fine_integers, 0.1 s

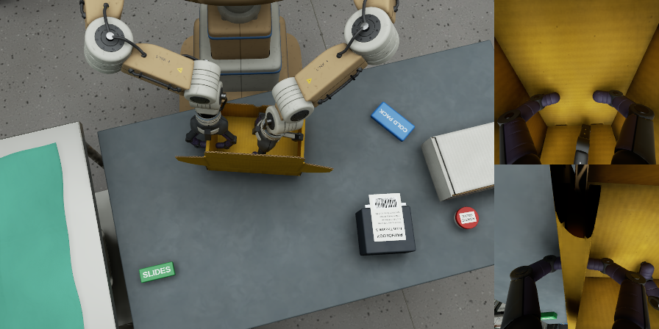R 428 -83 8, 25 -2 -97, 9 100 0, 16, tips 0 -14 127, 0 19 127. L 420 31 3, -3 -26 -96, 100 -10 0, 46, tips 0 31 130, 0 -32 130. Base. Camera 789 1 1280, -24 1 -97, 3 100 0
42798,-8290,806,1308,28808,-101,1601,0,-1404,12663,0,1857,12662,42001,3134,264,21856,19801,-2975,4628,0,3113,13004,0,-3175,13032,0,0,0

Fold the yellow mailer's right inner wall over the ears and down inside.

42780,-8483,475,1283,28811,-190,0,0,-447,12266,0,324,12138,41871,3322,-665,21857,19835,-2925,5071,0,3183,13179,0,-3419,13437,5,1,4
